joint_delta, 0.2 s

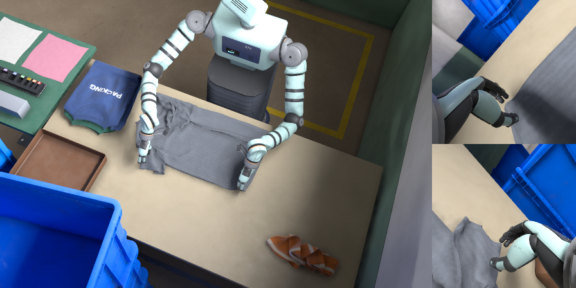R joints 59 36 -34 68 59 -78 52, 679 -228 853, -1 1 -100, 100 0 -1, 34, tips 13 16 105, 18 62 105, 3 63 105. L joints 44 28 -15 87 50 -94 53, 620 222 846, 0 0 -100, -100 0 0, 34, tips 13 -16 105, 18 -62 106, 3 -62 105. Torso joints 225. Base. Camera 1420 324 2671, -45 -14 -88, -37 93 5

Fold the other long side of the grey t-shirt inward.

R508476491435474558462501t500499500i500500500m500500500 L497496491474479540483500t500500500i500500500m500500500 B500500500
